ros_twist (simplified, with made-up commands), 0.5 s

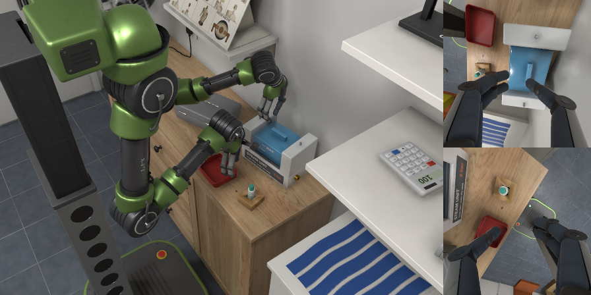R 371 -140 198, -4 -3 -100, -81 -59 5, 55, tips 0 -37 145, 12 36 147, -12 36 147. L 589 -59 255, -7 0 -100, 98 17 -7, 27, tips 0 23 146, 12 -21 146, -12 -21 146. Base. Camera -162 -921 1232, 38 60 -71, 84 -55 -2

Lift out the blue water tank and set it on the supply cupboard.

right_twist: {linear: {x: -0.001, y: 0.000, z: 0.000}, angular: {x: 0.00, y: 0.00, z: 0.00}}
right_gripper: {position: 0.056}
right_thumb: {thumb_x: 0.000, thumb_y: 0.000, thumb_z: 0.000}
right_index: {index_x: 0.000, index_y: 0.000, index_z: 0.000}
right_middle: {middle_x: 0.000, middle_y: 0.000, middle_z: 0.000}
left_twist: {linear: {x: 0.031, y: -0.017, z: 0.011}, angular: {x: 0.00, y: 0.00, z: -0.01}}
left_gripper: {position: 0.027}
left_thumb: {thumb_x: 0.000, thumb_y: 0.000, thumb_z: 0.000}
left_index: {index_x: 0.000, index_y: 0.000, index_z: 0.000}
left_middle: {middle_x: 0.000, middle_y: 0.000, middle_z: 0.000}
cmd_vel: {linear: {x: 0.000, y: 0.000}, angular: {z: 0.000}}
